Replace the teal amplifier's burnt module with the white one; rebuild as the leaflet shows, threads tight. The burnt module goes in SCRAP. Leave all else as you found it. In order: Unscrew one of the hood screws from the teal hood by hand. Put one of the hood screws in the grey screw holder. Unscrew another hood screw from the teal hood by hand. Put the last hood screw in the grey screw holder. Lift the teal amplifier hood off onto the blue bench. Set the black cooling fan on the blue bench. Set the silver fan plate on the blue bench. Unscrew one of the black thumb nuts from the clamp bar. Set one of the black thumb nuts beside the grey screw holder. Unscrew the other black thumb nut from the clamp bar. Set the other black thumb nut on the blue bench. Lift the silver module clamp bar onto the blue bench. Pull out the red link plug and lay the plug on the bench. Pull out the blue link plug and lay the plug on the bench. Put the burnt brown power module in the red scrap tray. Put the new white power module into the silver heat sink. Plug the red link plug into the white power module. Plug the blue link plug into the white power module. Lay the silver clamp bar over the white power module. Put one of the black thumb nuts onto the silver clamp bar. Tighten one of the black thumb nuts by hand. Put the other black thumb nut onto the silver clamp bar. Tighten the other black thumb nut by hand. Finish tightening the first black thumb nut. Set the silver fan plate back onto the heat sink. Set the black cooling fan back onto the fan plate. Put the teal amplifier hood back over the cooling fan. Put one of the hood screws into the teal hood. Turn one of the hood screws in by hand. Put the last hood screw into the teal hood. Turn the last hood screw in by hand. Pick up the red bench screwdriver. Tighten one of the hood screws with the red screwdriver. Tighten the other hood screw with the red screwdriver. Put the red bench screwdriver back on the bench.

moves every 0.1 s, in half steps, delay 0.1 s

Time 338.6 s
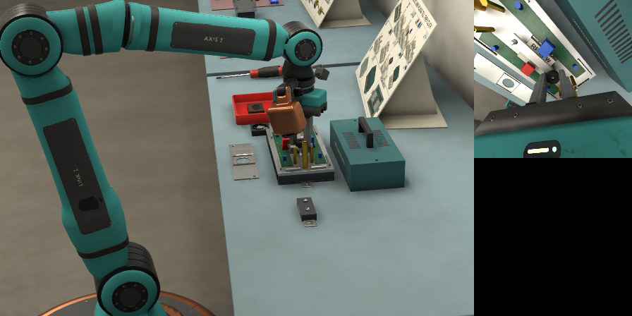C526 R524686637500600500583500445024

R498498499500564500500
R498498499500526500500
hold
hold
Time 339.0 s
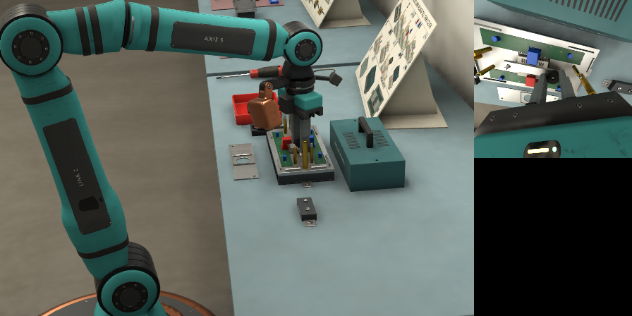C526 R524686637500600500549500413024

hold
R498498499500500500510
hold
hold
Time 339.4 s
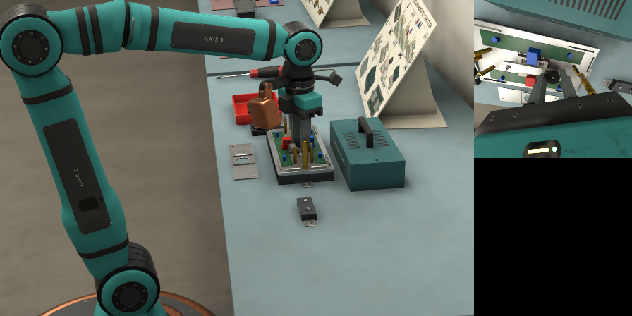C526 R524686637500600500549500413034

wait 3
R498486499
R498462499
R503442508
R510436522
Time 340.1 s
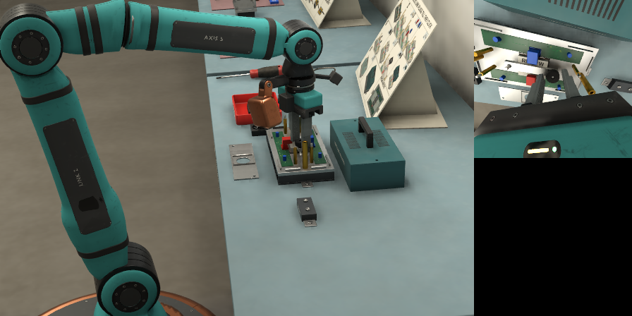C526 R524684637500600500549500413034

R518450539500480500500
R525472553500446500500
R533494565500410500500
R541510581500384500500
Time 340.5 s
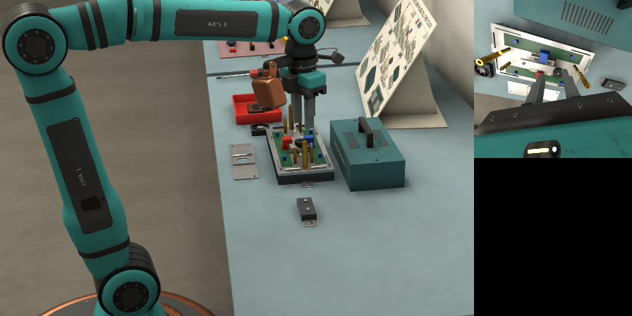C526 R526675643500600500558500418034

R549520596500372500500
R554526607502366501500
R556528612503366499500
R557528613503366499500
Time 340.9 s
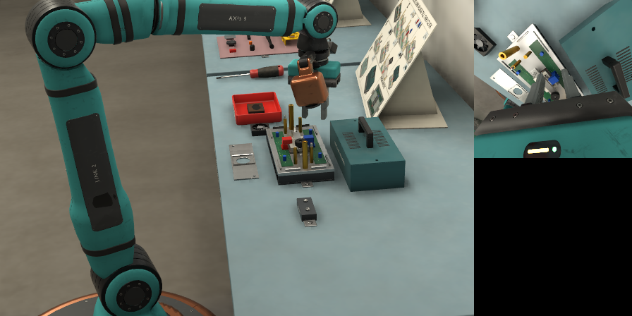C526 R535678658499600499597500477034

R556528610503366499500
R554530605501366498500
R548530593503374499500
R539528581503390499500
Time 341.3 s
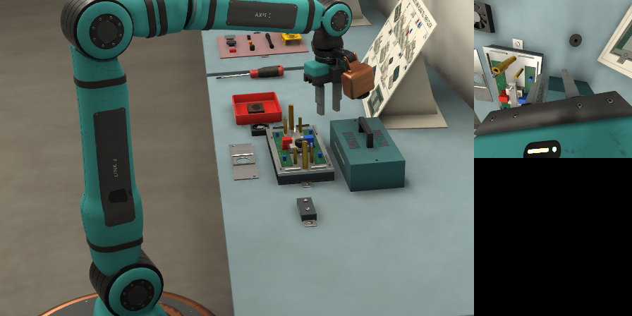C526 R545683677499600499584501555034

R530526561503420499500
R522526545501454498500
R515524526
R507518514
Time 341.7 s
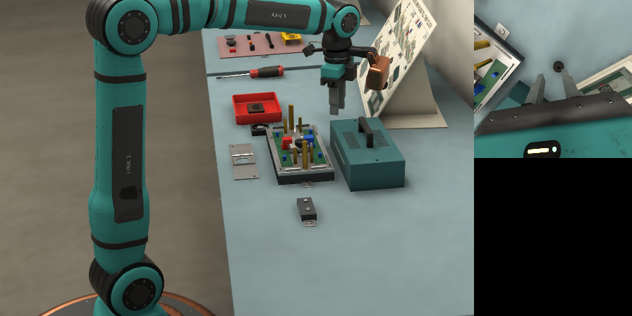C526 R551689689500600500543500590034

R504510506
hold
hold
hold
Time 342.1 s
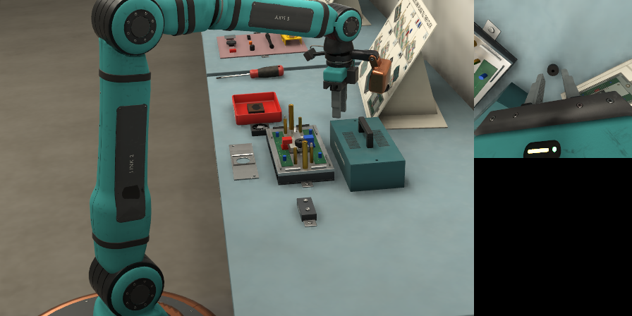C526 R552691691500600500542500591034

R498514499
R498528499
R498538499
R498532499
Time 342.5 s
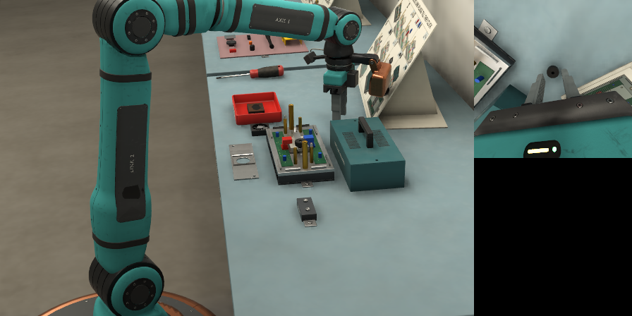C526 R552695691500600500542500591034

R496522498
R496512498
hold
hold
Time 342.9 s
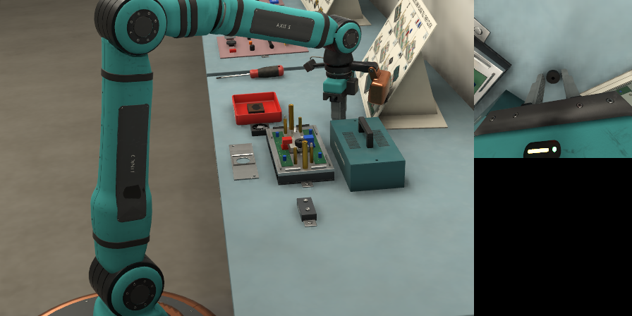C526 R552699691500600500542500591034

hold
R500498500502500501466
hold
hold
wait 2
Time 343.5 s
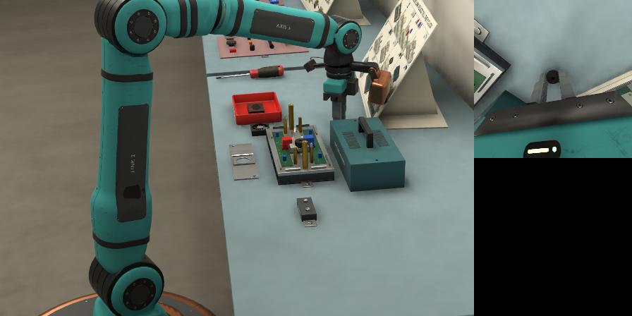C526 R552699691500600500542499591023

hold
R499474497
R495450496
R487430485
R476430474500492500500
R474446471500456500500
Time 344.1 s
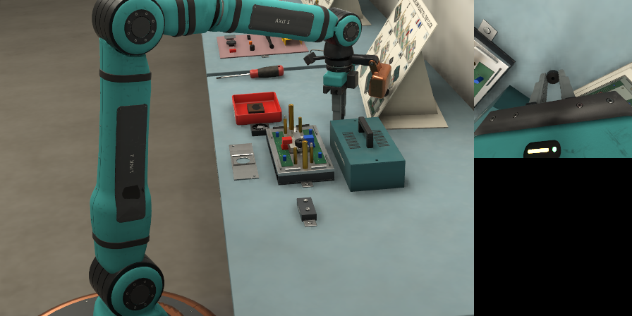C526 R552693691500600501542499591023

R475462472498414499500
R476476474498382499500
R475480472500370500500
R471480467500368500500
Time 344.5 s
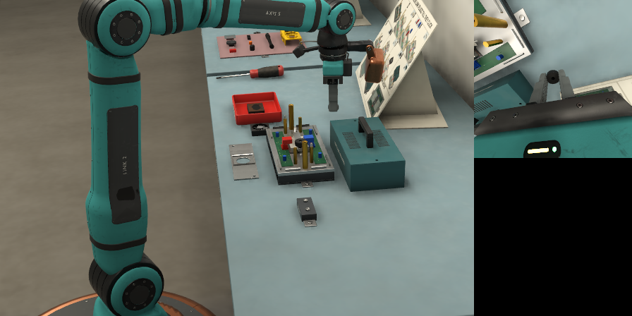C526 R547685686500600500503500600023

R470480465500368500500
R466480463500370500500
R465478461499370502500
R463478460499370502500
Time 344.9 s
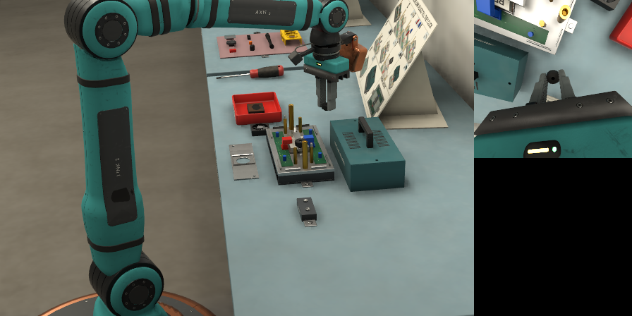C526 R542682681501600500431500573023

R463480460499370502500
R463482460500370500500
R463480460500370500500
R463480460500370500500
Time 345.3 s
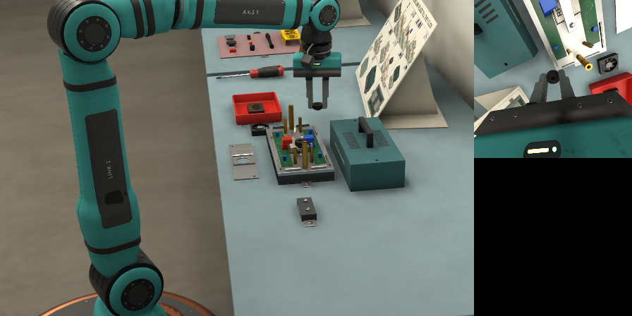C526 R536679674500600500400500503023

R465480461499370502500
R468484464499368502500
R471486467499368502500
R472488470500368500500
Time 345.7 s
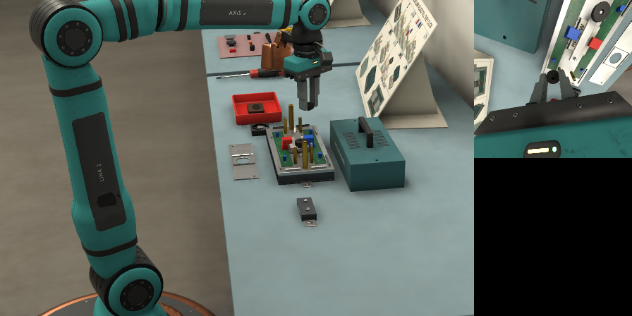C526 R530676667500600500427500432023

R474490471500368500500
R472496470500384500500
R469508467498414499500
R472524470498450499500
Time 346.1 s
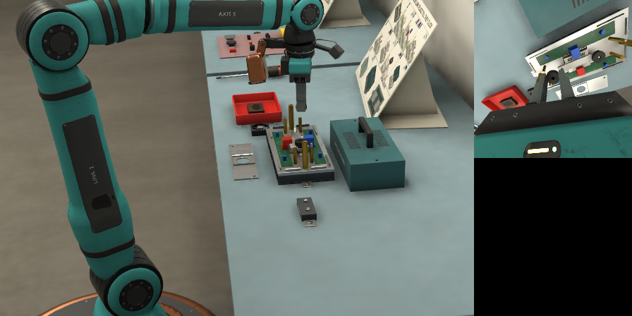C526 R526674662500600501496501400023

R479534478
R491536491
R497528497
R498514499
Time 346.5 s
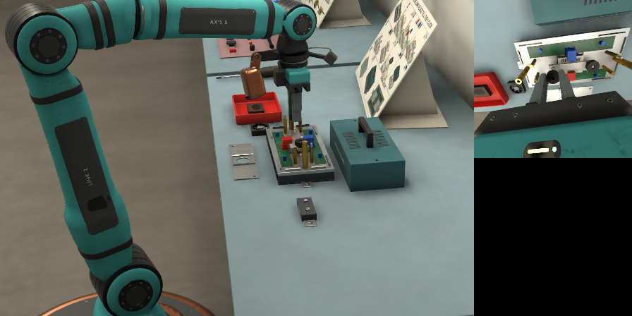C526 R522680658500600500518500402023

R498504499
hold
hold
R498500499500498500500
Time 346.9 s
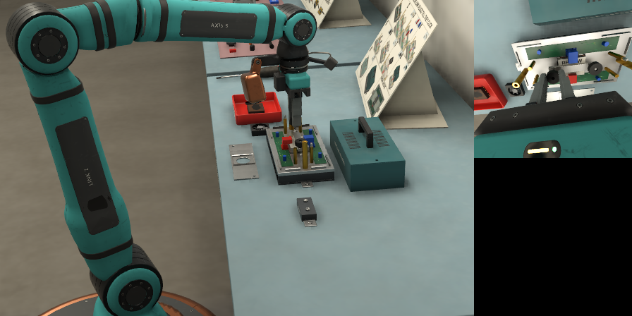C526 R522682658500600500518500402023

R498504499
R500508500
R500510500
R500510500
R498510499
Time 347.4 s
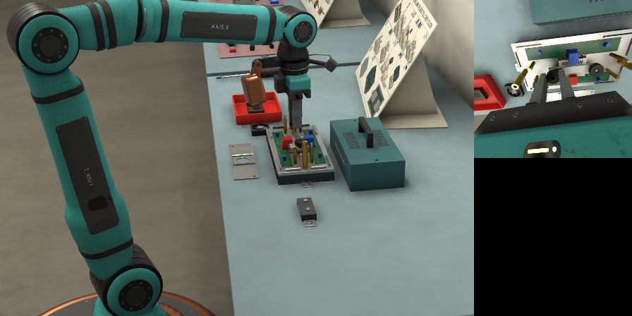C526 R522683658500600500519500402023

R498508499
hold
hold
R498500499500546500500
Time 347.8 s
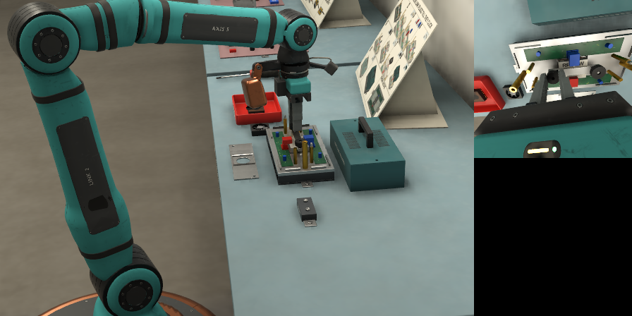C526 R522685658500600500519500402022

R498500499500592500500
R498500499500630500500
R498500499500638500500
R498500499500638500500
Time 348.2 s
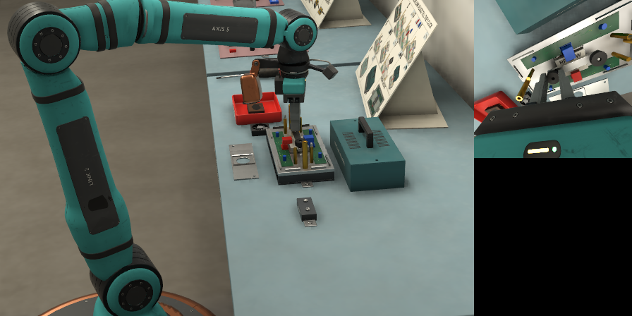C526 R522685658500600500478500403022

R498500499500638500500
R497500501500638500500
R497500501500638500500
R497500501500638500500
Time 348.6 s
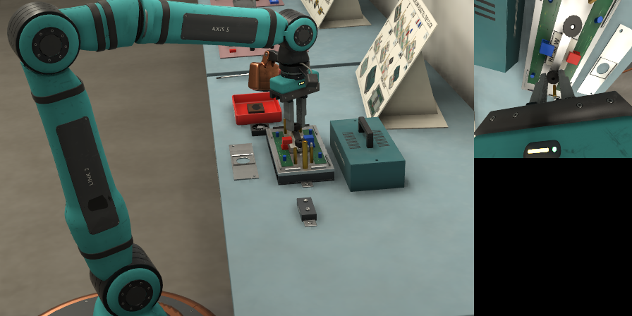C526 R522685658499600500413500450022

R497500501500638500500
R499500502500638500500
R499500502500638500500
R499500502500638500500
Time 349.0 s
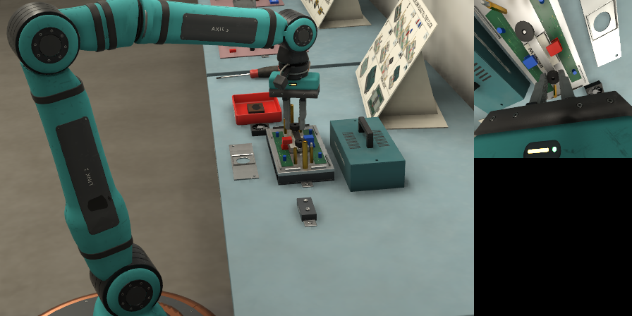C526 R522685658500600500405499530022

R499500502498638499500
R500500500498638499500
R500500500499638497500
R500500500501638498500
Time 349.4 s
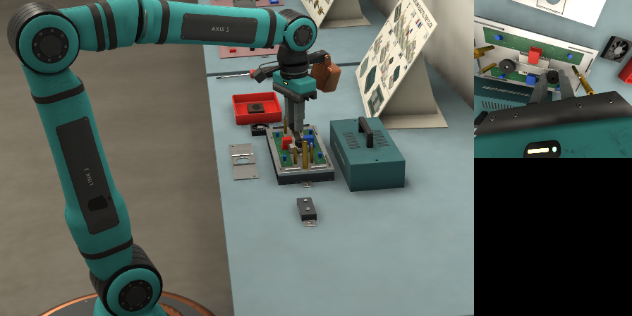C526 R522685658499600500457500590022

R500500500499638497500
R500500500498640499500
R500500500498640499500
R500500500500638500500
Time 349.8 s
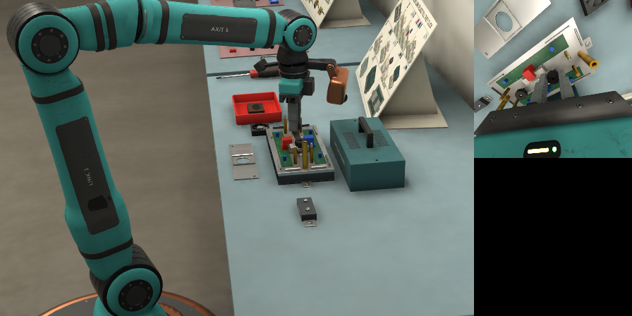C526 R522685658500600500537500593022

R500500500498638499500
R500500500498638499500
R500500500500638500500
R500500500500638500500
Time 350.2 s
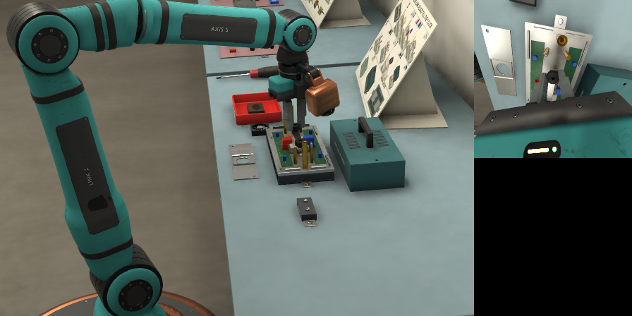C526 R522685659500600500594500535022

R500500500500638500500
R498500499500638500500
R498500499500630500500
R498500499500592500500
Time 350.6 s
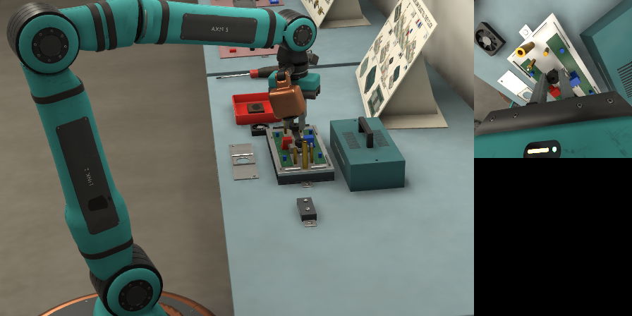C526 R522685659500600500589500455022

R498500499500548500500
hold
hold
hold
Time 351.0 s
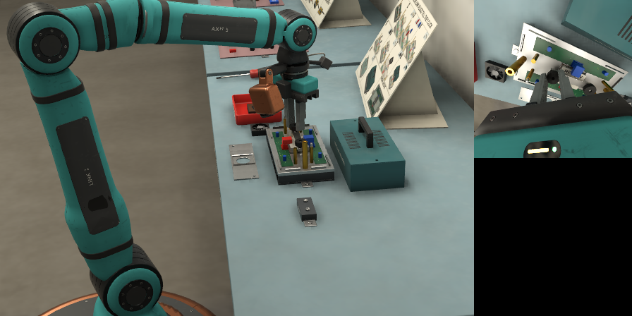C526 R522685658500600500564500423022

R498500499500500500512
hold
hold
hold
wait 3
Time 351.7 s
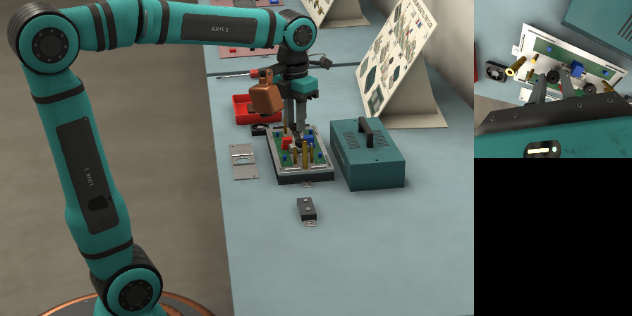C526 R522685658500600500563500423034

hold
R498498499500492500500
R498498499500454500500
R498498499500408500500
R498498499500374500500
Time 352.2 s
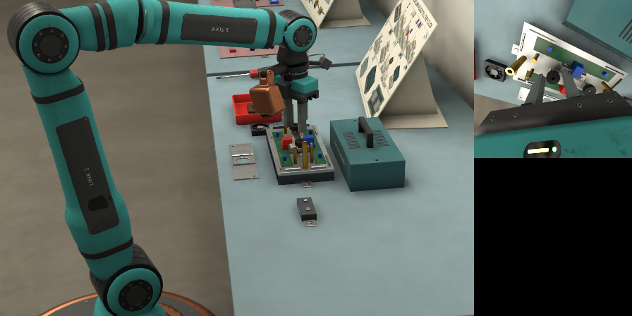C526 R522685658500600500569500427034

R498498499500364500500
R498498499500362500500
R498498499500362500500
R498498499500362500500
